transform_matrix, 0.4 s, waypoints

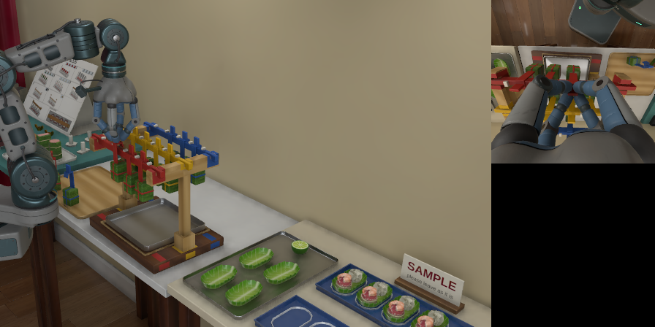R 414 -73 320, 0 0 -100, 33 95 0, 11, tips 0 -15 156, 14 0 157, 0 15 156, -13 0 156. Base. Camera 234 -1571 879, 31 87 -39, 95 -32 3
matrix: -0.945 0.327 -0.005 0.414 0.327 0.945 0.001 -0.073 0.005 -0.001 -1.000 0.320; gripper: 0.011; thumb: 0.000 -0.015 0.156; index: 0.014 0.000 0.157; middle: 0.000 0.015 0.156; ring: -0.013 0.000 0.156
base: 0.000 0.000 0.000

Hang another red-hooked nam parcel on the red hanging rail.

matrix: -0.947 0.321 -0.001 0.419 0.321 0.947 0.001 -0.071 0.002 0.001 -1.000 0.305; gripper: 0.018; thumb: 0.000 -0.018 0.156; index: 0.017 0.000 0.157; middle: 0.000 0.018 0.156; ring: -0.016 0.000 0.156
